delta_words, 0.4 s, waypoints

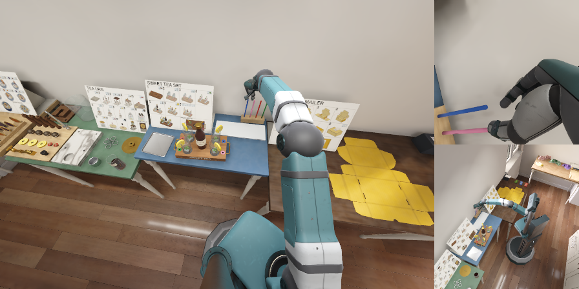R 193 554 683, 27 95 17, -38 -6 92, 13, tips 15 27 124, 16 66 125, 6 44 74. Base. Head 44 57. Camera 792, 0 84 54, 100 0 0

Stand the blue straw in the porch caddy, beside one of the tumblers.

R right 2 down 30 away 30 tipaway 4 ccw 8 tipright 8 close 1t500500500i500500500m500500500 B500500500 E496500
